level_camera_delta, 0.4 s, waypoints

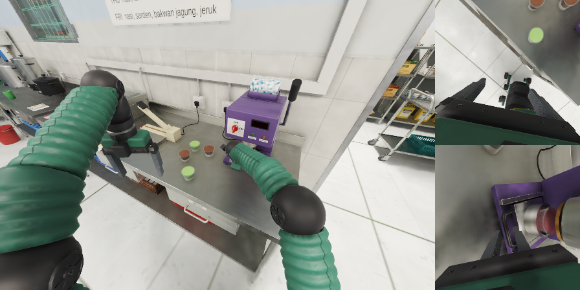R 136 564 573, 27 82 51, 38 -57 73, 32. L -245 350 323, 0 100 0, 100 0 3, 110. Base. Head -2 37. Camera 627, 0 60 80, 100 0 0

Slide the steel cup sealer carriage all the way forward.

R502508506500500500500 L500500500 B500499500
